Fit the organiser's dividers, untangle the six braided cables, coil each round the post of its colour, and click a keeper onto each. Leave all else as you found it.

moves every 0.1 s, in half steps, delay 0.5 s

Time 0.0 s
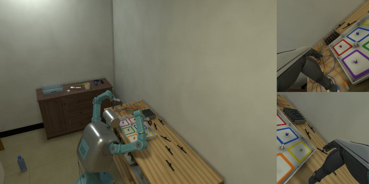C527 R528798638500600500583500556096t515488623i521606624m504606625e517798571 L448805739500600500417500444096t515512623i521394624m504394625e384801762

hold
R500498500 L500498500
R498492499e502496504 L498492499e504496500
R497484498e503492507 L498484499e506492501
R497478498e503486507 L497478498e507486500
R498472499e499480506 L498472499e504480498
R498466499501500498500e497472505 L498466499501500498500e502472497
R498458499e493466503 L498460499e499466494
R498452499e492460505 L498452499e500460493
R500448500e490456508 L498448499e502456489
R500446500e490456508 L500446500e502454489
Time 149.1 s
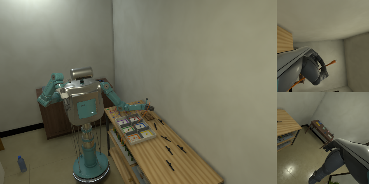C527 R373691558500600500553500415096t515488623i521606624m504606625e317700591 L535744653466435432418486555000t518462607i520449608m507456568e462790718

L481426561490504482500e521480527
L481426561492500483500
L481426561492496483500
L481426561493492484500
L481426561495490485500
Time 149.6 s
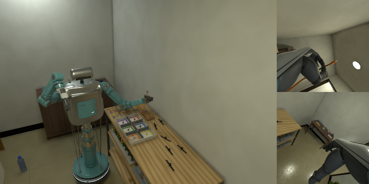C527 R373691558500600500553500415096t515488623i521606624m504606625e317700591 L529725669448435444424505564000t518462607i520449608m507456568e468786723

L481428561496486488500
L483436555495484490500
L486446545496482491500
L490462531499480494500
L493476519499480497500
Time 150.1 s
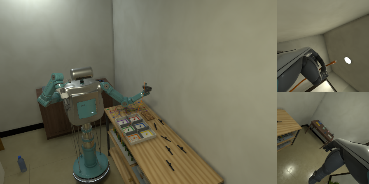C527 R373691558500600500553500415096t515488623i521606624m504606625e317700591 L523704686440441446424522561000t518462607i520449608m507456568e473780731

L496490510498488499500
hold
hold
L500500500
hold
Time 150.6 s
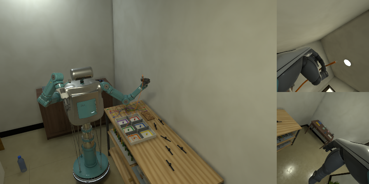C527 R373691558500600500553500415096t515488623i521606624m504606625e317700591 L520692696445444439417528548000t518462607i520449608m507456568e474778736

hold
hold
hold
hold
hold
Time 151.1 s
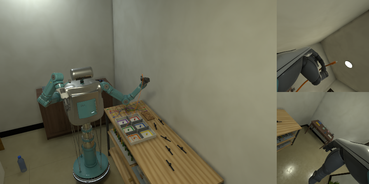C527 R373691558500600500553500415096t515488623i521606624m504606625e317700591 L519691697447443437416529545000t518462607i520449608m507456568e473778737

hold
hold
hold
hold
hold
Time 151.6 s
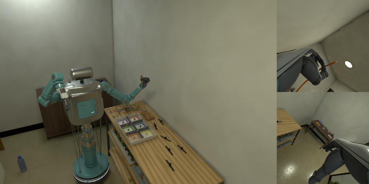C527 R373691558500600500553500415096t515488623i521606624m504606625e317700591 L519691697447443437416529545000t518462607i520449608m507456568e473778737

hold
hold
hold
L489496498502504501500
L476490497504512500500
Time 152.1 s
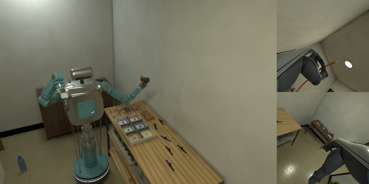C527 R373691558500600500553500415096t515488623i521606624m504606625e317700591 L519691697447443437416529545000t518462607i520449608m507456568e473778737

L453480492508520498500
L430470488511528497500
L408462486512536496500
L393456483513540494500
L387454482515542491500
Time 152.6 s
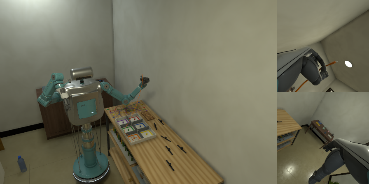C527 R373691558500600500553500415096t515488623i521606624m504606625e317700591 L517690697445444438417528549000t518462607i520449608m507456568e473778738

L385454481513540490500e522464514
L387454482507536488500e521464508
L391454482503532488500t500496498
L402460484498524487500i500504498
L417466486496514488500m500500499
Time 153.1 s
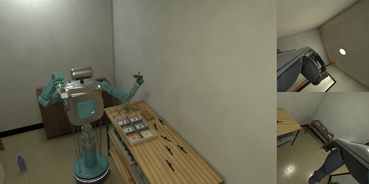C527 R373691558500600500553500415096t515488623i521606624m504606625e317700591 L496682693428452451435525572000t518462607i520449608m507456568e475774741

L442476490492506490500t501495498m500500498
L465486495491500492500t501496498
L485494498493498496500i501503498
Lm500500501
L500500500
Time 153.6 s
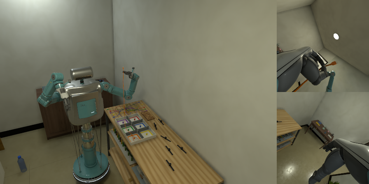C527 R373691558500600500553500415096t515488623i521606624m504606625e317700590 L465670689411463472461527588000t517462607i519448608m507456567e481764742

Lt500497498m500500502
hold
hold
hold
hold
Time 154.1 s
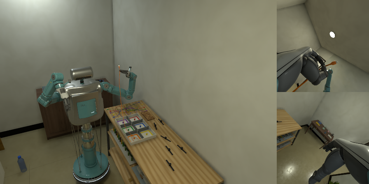C527 R373691558500600500553500415096t515488623i521606624m504606625e317700591 L461668688410466473462533586000t518462607i520449608m507456566e482764741

hold
hold
hold
hold
hold
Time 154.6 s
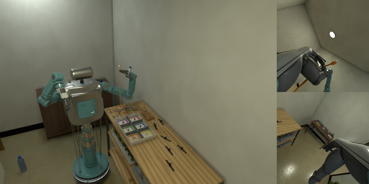C527 R373691558500600500553500415096t515488623i521606624m504606625e317700591 L461669688410465473462533586000t518462607i520449608m507456568e482764741

hold
hold
hold
hold
hold
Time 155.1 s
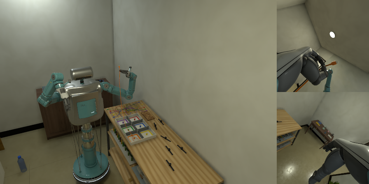C527 R373691558500600500553500415096t515488623i521606624m504606625e317700591 L461669688410465473462533586000t518462607i520449608m507456568e482764741

hold
hold
hold
hold
hold
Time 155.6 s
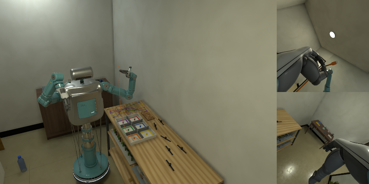C527 R373691558500600500553500415096t515488623i521606624m504606625e317700591 L461669688410465473462533586000t518462607i520449608m507456568e482764741

L515504509501498503500
L534512521502498508500
L571524534502496515500
L603534542504494521500
L640544536505490526500
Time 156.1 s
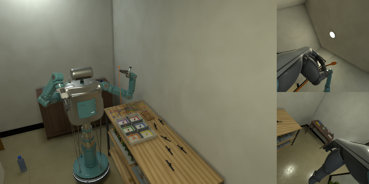C527 R373691558500600500553500415096t515488623i521606624m504606625e317700591 L461669688410465473462533586000t518462607i520449608m507456568e482764741

L662550522504488531500e490512508
L671554497504488535500e501500503
L669554473504488535500t500496498i500504498e510488492
L665554442504488535500m500500499
L660552415504486535500t500495498m500500498
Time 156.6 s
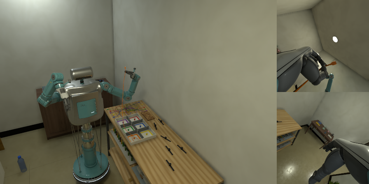C527 R373691558500600500553500415096t515488623i521606624m504606625e317700591 L478674696416455469455526585000t518462607i520449608m507456568e479769741

L647552384506486536500
L630550354507488535500m500500498
L601550325506490529500
L570548301506492525500
L525548280506494520500
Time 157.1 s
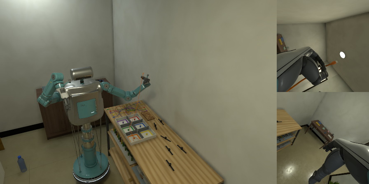C527 R373691558500600500553500415096t515488623i521606624m504606625e317700591 L526688688439432459440505580000t517462607i519449608m507456567e482766737

L477546270507494516500
L420546275506496509500
L374544293505500503500e433544403
L334544335503502495500e420578435
L310544378501504491500e410594459
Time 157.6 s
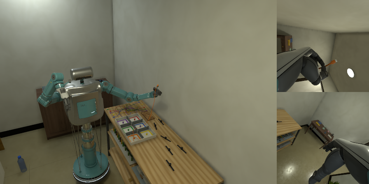C527 R373691558500600500553500415096t515488623i521606624m504606625e317700591 L550700649459421454436489576000t517462607i519448608m507456565e487757714

L287546430496506483500e402608487
L271546475492510474500t501496498i501504498e398610513
L277548527488512467500m500500501e404610542
L292546571483512463500i501504497e420598573
L322548614480512460500t501495497e446582607
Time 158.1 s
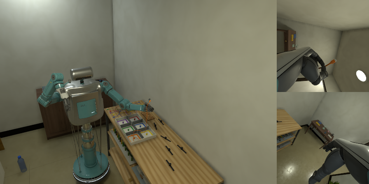C527 R373691558500600500553500415096t515488623i521606624m504606625e317700591 L523712598461422451436484575000t517462607i519448609m507456565e474762686

L352546646478512459500m500500499e452566623
L394544669477512460500e444554625
L431542681478510463500
L476542685482506468500
L513540684486500473500
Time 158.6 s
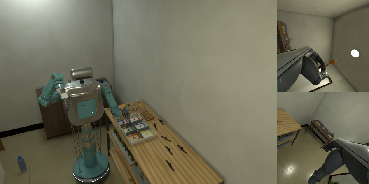C527 R373691558500600500553500415096t515488623i521606624m504606625e317700591 L466725600440430461441506581000t518462607i519449608m507456566e449790692

L545540678491494480500
L568542668497490489500
L590546659504484500500
L612548651511476509500e473482568
L639550640516470519500m500499500e490490531
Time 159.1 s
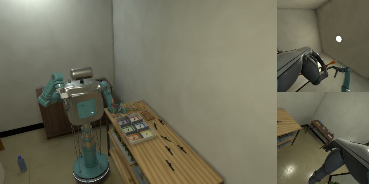C527 R373691558500600500553500415096t515488623i521606624m504606625e317700591 L446737645419447474452535580000t518461607i519448608m507456565e435803725

L667552626518466528500e521492508
L700556595517464534500e566490491
L725558561514462539500e603484477
L735556504512460542500
L729552448509460543500
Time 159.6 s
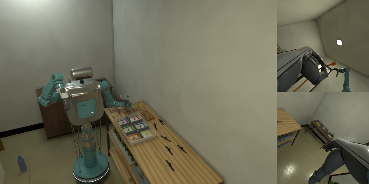C527 R373691558500600500553500415096t515488623i521606624m504606625e317700591 L471750689427449455436529572000t518461607i519448608m507456565e425799752

L688546409505462541500
L639536393505462538500
L585526407503466533500
L548514438502470527500
L522506469501480517500
